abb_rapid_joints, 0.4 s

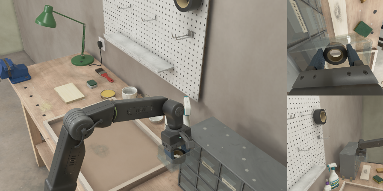R joints -8 15 89 -12 76 92, 441 -26 251, 3 -20 -98, -99 -15 0, 61. Camera -19 -739 1046, 35 77 -54, 91 -42 0
MoveAbsJ [-7.8,15.5,88.6,-12.2,76.0,91.9], vmax, fine, tool0;
g_MoveTo 60.9;

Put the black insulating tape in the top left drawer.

MoveAbsJ [-7.9,15.4,89.3,-12.5,75.3,92.2], vmax, fine, tool0;
g_MoveTo 75.9;
